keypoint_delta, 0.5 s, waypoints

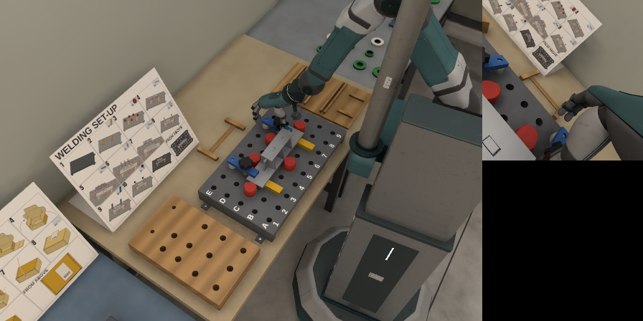R 91 1118 992, -1 100 0, -91 -1 42, 69, tips 17 0 124, 23 84 125, 6 84 125. Base. Camera 2050, 0 80 60, 100 0 0

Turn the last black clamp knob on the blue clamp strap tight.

R496500500479500510520500491t499514500i500500500m500500500 B500500500
